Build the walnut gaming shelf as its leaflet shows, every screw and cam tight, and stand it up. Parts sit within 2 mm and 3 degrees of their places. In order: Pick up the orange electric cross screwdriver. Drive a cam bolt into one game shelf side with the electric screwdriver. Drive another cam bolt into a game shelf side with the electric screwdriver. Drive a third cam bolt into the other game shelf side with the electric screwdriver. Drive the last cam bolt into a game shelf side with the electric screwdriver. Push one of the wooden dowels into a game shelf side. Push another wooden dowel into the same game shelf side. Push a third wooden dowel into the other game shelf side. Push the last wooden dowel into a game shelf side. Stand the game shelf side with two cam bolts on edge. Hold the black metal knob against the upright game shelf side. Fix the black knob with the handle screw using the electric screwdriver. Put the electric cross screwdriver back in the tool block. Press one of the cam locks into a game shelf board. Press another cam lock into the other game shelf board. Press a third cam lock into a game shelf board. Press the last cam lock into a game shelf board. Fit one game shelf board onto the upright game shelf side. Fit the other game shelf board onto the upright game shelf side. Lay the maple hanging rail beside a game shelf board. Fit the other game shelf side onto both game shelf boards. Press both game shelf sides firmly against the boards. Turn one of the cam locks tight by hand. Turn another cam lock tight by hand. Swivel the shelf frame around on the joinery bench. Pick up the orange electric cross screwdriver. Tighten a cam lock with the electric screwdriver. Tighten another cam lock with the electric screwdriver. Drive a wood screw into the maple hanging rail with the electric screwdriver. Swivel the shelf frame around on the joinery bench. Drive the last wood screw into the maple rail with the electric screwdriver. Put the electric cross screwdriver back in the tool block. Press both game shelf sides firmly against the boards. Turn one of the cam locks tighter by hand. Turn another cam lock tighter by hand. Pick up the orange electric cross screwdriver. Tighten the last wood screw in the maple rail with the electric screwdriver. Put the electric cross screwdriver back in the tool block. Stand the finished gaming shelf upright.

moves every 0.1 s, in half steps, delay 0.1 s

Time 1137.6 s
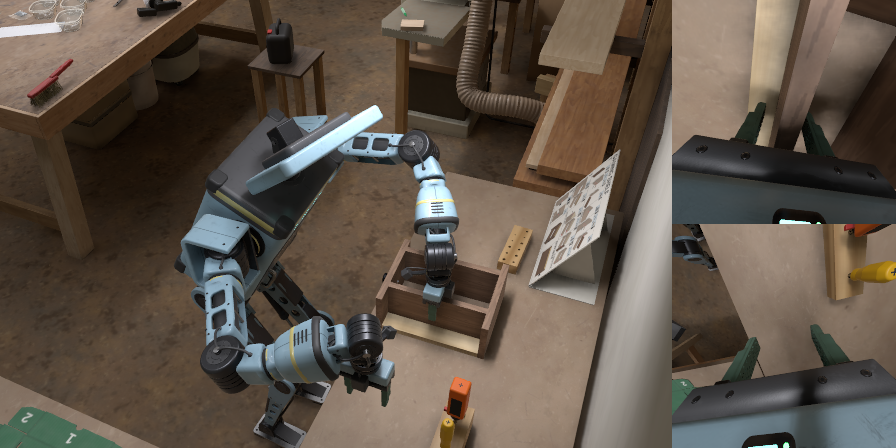C542 R503817459501600502591500458072e430786463 L552862556500600500541500591050e545771625

L500500500500500500460
L500500500500500500468
hold
hold
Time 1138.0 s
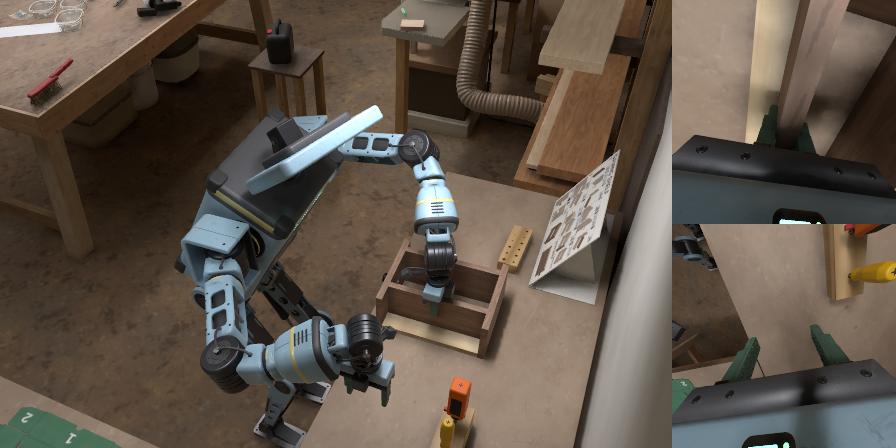C542 R503817459501600502591500458072e430786463 L552862556500600500541500591018e545771625

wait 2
L500498500498500500500
L500494500496500501500
L500488502493500502500
L500480502491500504500
L501472502486500507500
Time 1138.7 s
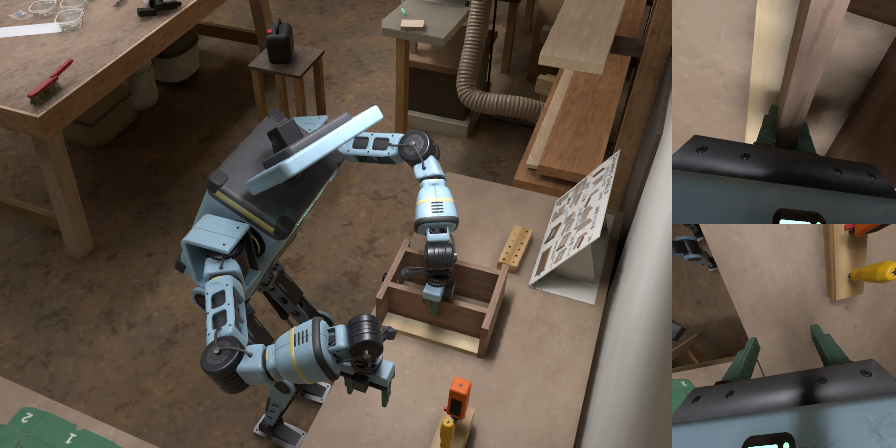C542 R503817459501600502591500458072e430786463 L552861556500600499541501591018e545771626

L501468502484500508500
L501466502482500508500
L501456502479500509500
L503450505475500510500
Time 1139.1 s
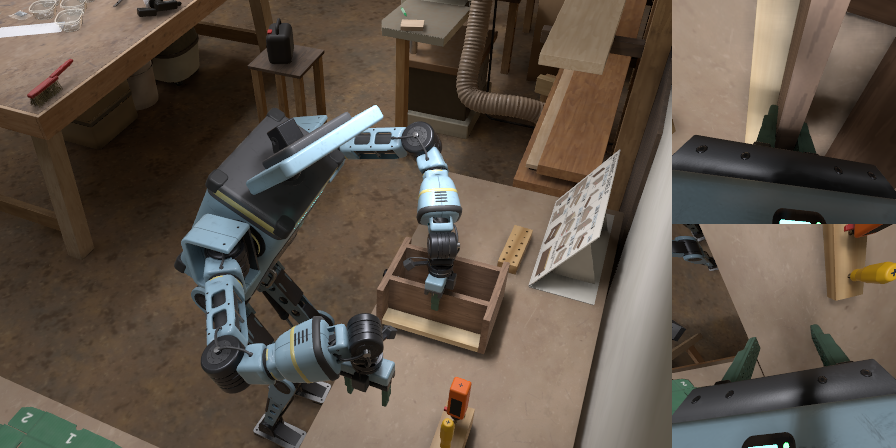C542 R503817459501600502591500458072e430786463 L553857558496599490540510591018e548769634

L507452514472500512500e516494570
L508452518472500512500
L508452518470500513500
L509452521470498513500
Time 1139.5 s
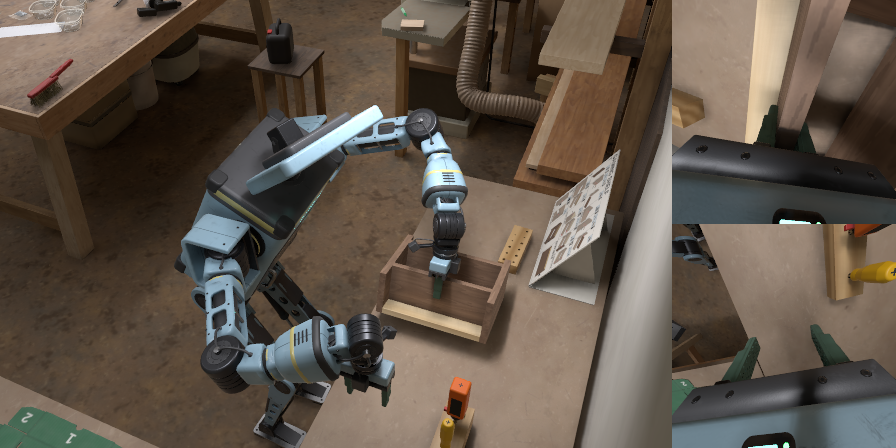C542 R503817459501600502591500458072e430786463 L554847561486594469539534586018e552769653

L511456523470500513500
L510456525468500515500
L512460528468498515500
L513466530470498513500
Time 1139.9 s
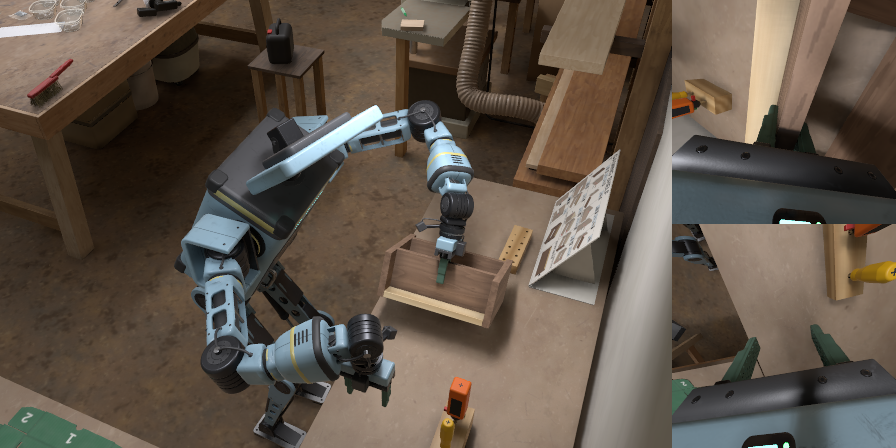C542 R503817459501600502591500458072e430786463 L557839566477583450535555576018e553776670

L511468530468498515500e494538566
L513470532468498515500e489542567
L513474532468500515500e486546565
L515478532466500514500
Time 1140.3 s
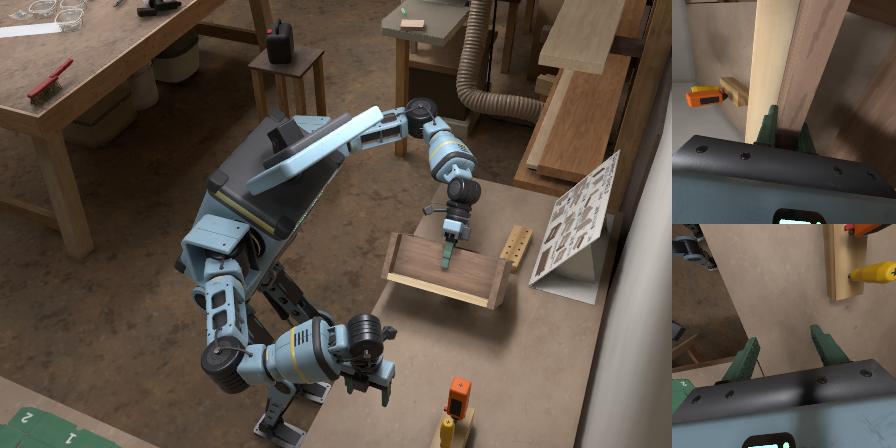C542 R503817459501600502591500458072e430786463 L560833573471571435529571564018e552782681

L516484537470498513500
L514486534468498515500
L515490532468498515500
L515492532466498514500e478564538
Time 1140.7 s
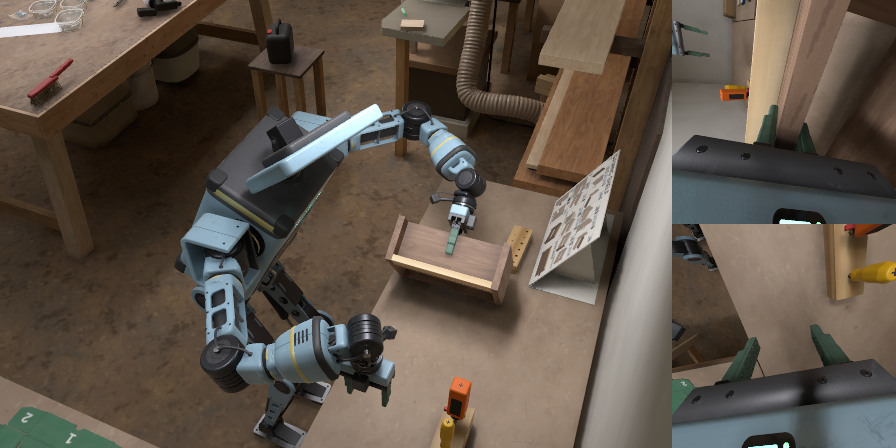C542 R503817459501600502591500458072e430786463 L563830581464552422521586547018e548792692

L514496536466500514500e478570532
L515500539466500514500e477564525
L517504541470500513500e477556519
L515506539472500512500e478554513
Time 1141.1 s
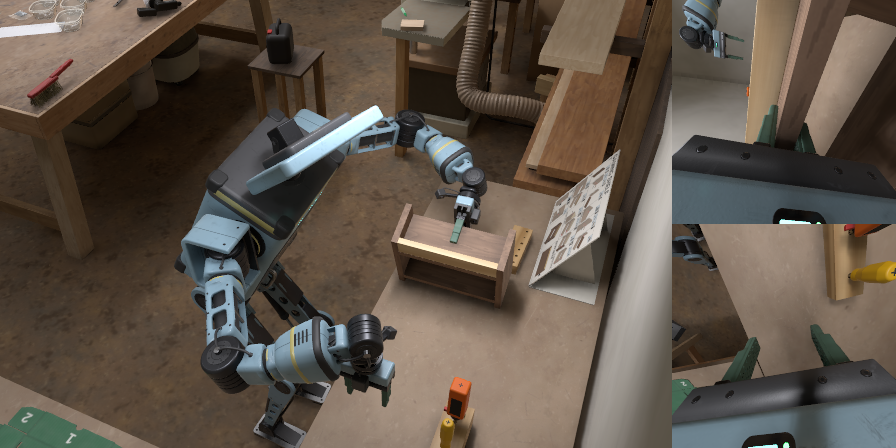C542 R503817459501600502591500458072e430786463 L567829590461527412511596525018e543805700

L514506534475500510500e482548508
L510506525480500507500e487536503
L504504516486500505500e489526501
L502502509491500502500e492522498
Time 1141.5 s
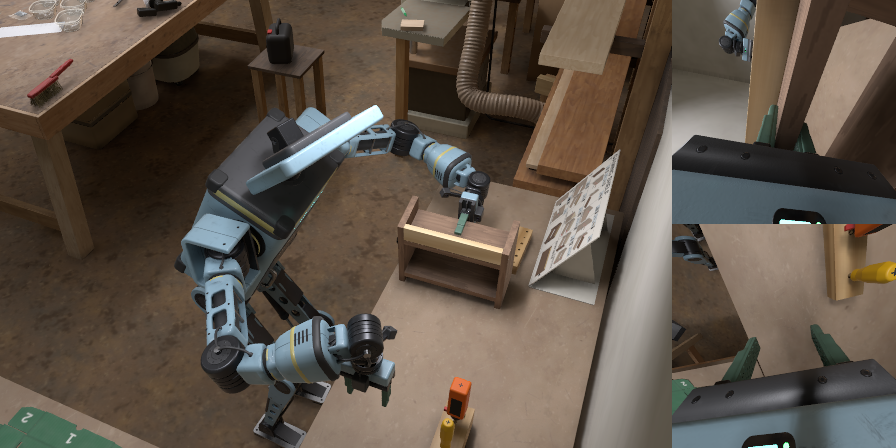C542 R503817459501600502591500458072e430786463 L571830598459508409503600507018e539815702

L500502506491500502500
L499502504
L498500500496500501500
Le497512497
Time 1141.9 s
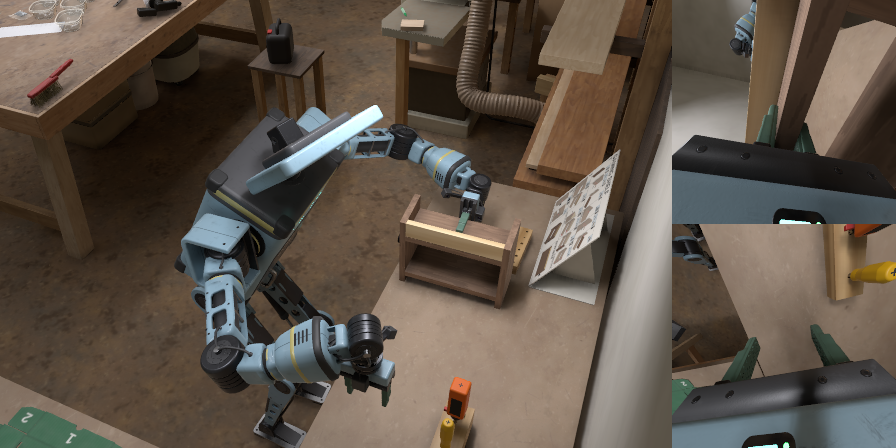C542 R503817459501600502591500458072e430786463 L573831601459501409500600501018e538818702

hold
L495498495
hold
hold
L495500495
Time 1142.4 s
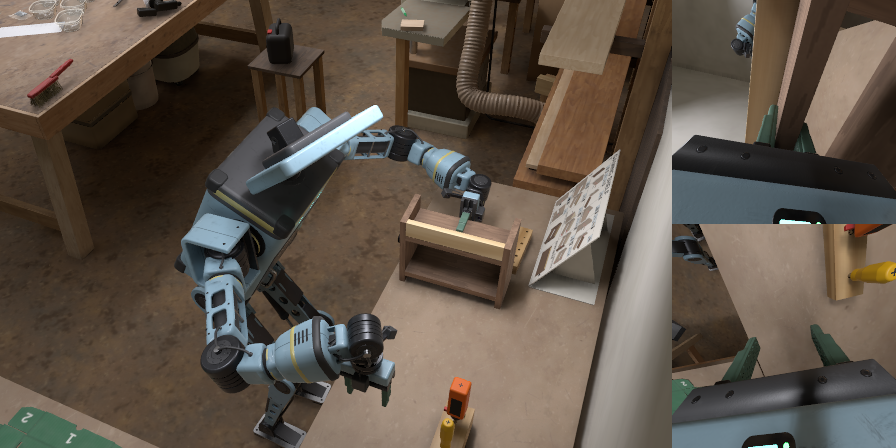C542 R503817459501600502591500458072e430786463 L573831601459501409500600501018e537820702

L495502495
Le497516497
L495504495
hold
L494504492
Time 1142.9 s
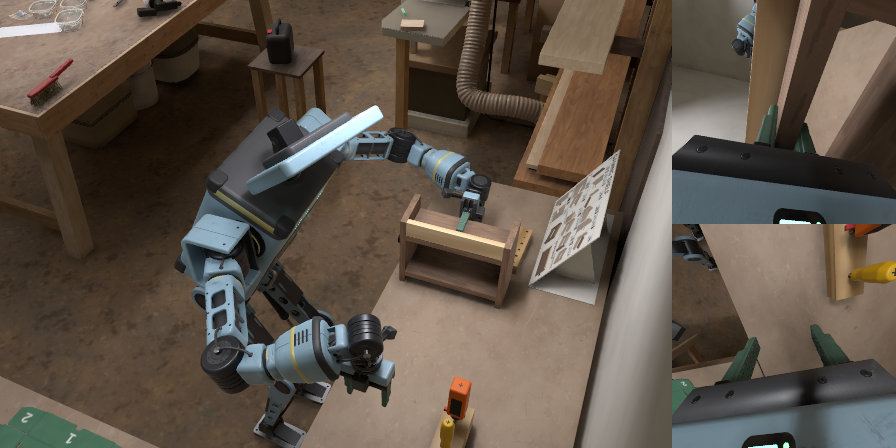C542 R503817459501600502591500458072e430786463 L573832602459500409499600500018e537821702

hold
hold
L500498500500500500500
hold
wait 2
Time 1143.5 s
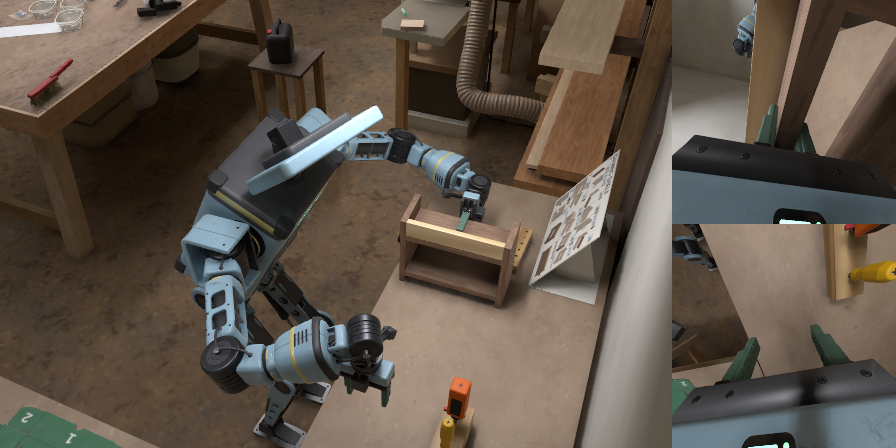C542 R503817459501600502591500458072e430786463 L573832602459500409499600500018e537822702

L500498500
hold
hold
hold
L500500500500500500526
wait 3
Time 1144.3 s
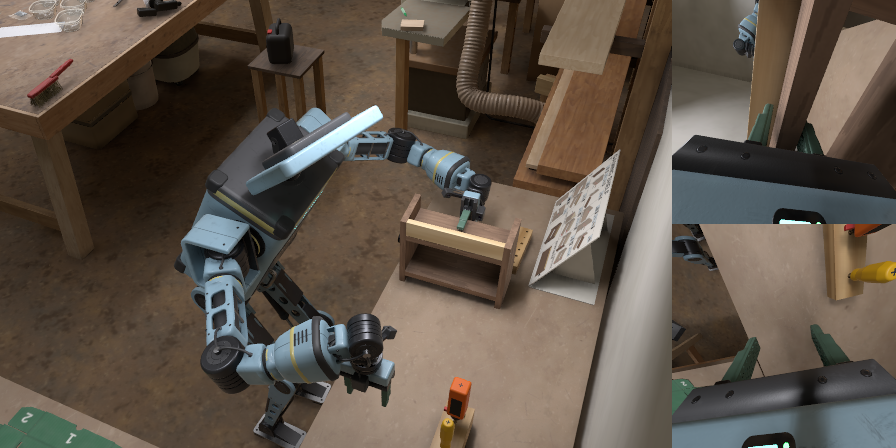C542 R503817459501600502591500458072e430786463 L573831602460499408500600500043e537822702

L498504501
L500504506
L506504516500500498500e495508503
L514502534e491514504
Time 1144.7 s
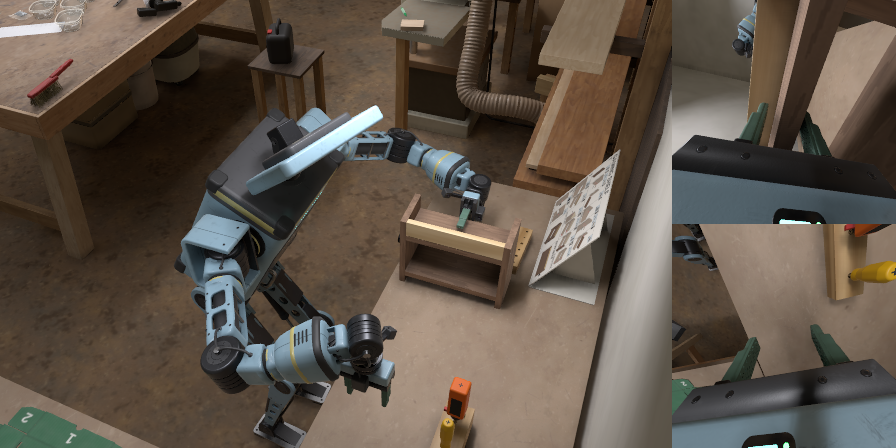C542 R503817459501600502591500458072e430786463 L573832603460500409500600500044e536822702

L521500548e488516505
L523498555e489516503
L522496553e492516500
L519484546e496508501
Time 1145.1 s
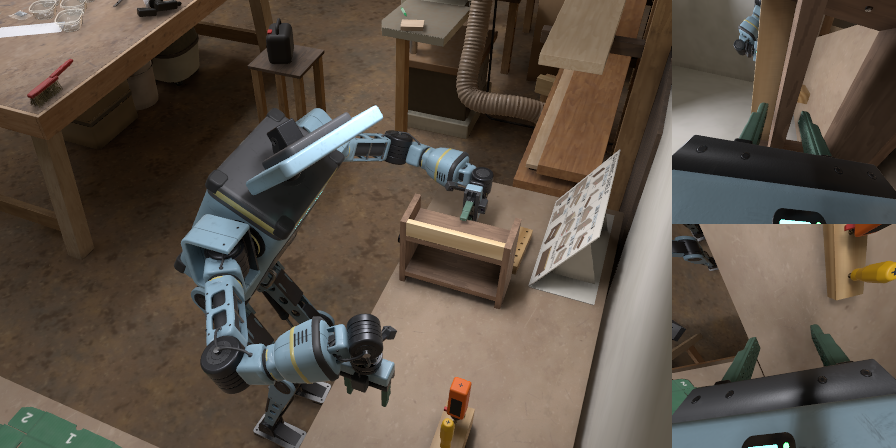C542 R503817459501600502591500458072e430786463 L578832614460500408500600500044e534826703

L516470537e498502501
L509444523e500500500
L504428509e503500497
L501426504e506502493
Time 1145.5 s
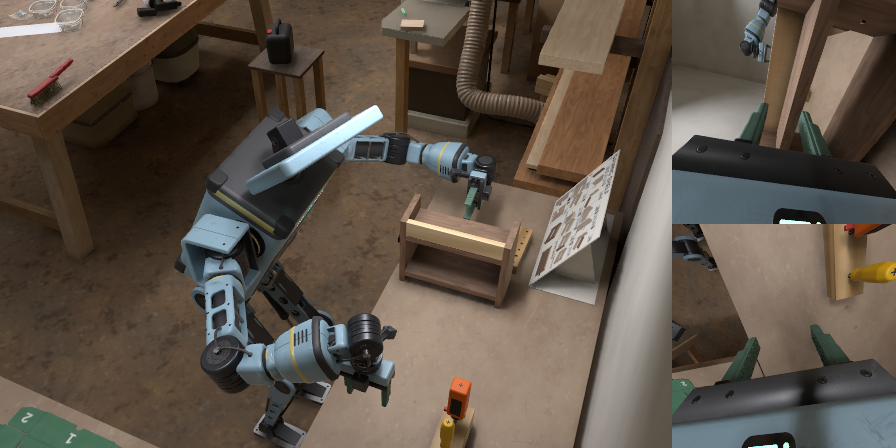C542 R503817459501600502591500458072e430786463 L581825620460500408500600500044e533826703

L501432504500500502500e508496494
L501450502e505494495
L501470502e505498495
L500488500
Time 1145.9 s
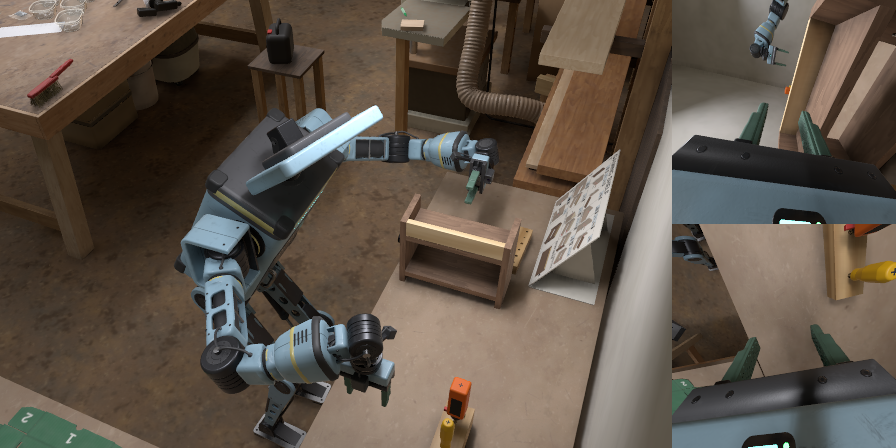C542 R503817459501600502591500458072e430786463 L582810621460500408500600500044e535825702

hold
hold
hold
hold
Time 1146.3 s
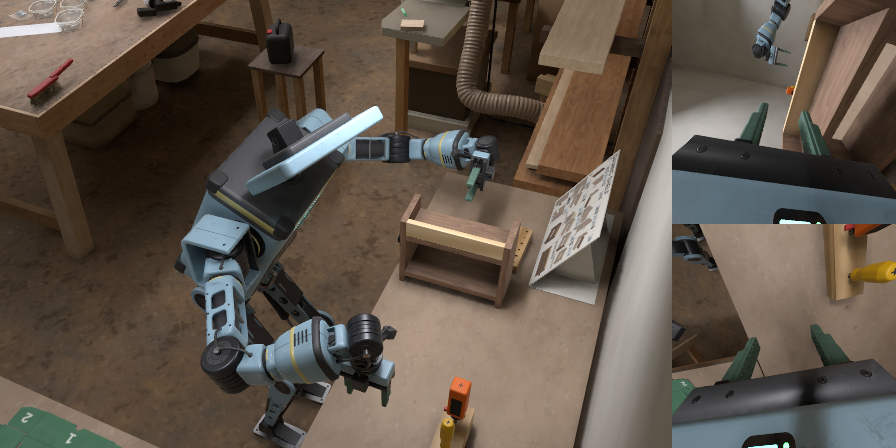C542 R503817459501600502591500458072e430786463 L582809621460500408500600500044e535825702

hold
hold
hold
hold
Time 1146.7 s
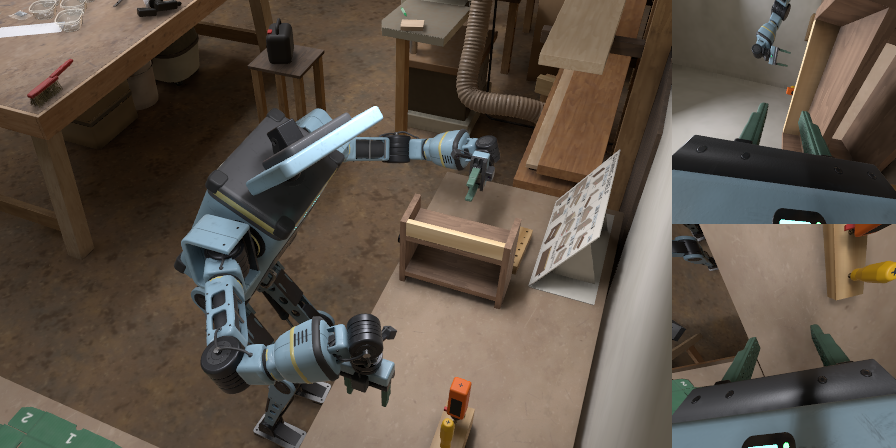C542 R503817459501600502591500458072e430786463 L582809621460500408500600500044e535825702

hold
hold
hold
hold
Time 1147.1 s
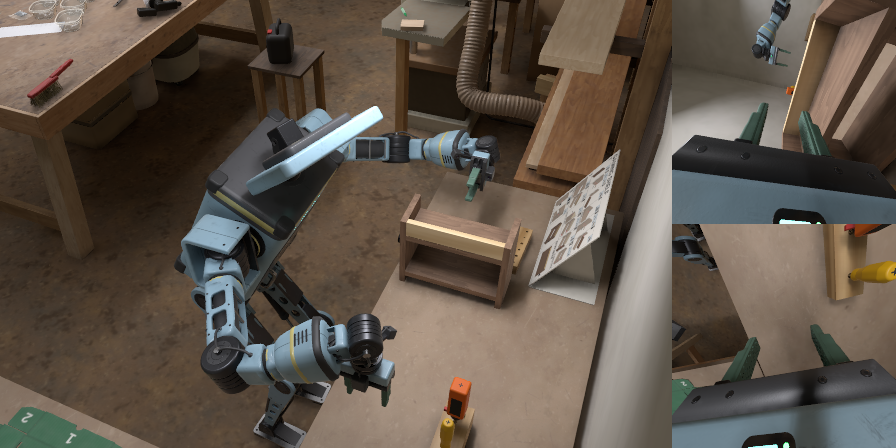C542 R503817459501600502591500458072e430786463 L582809621460500408499600500044e535825702

done
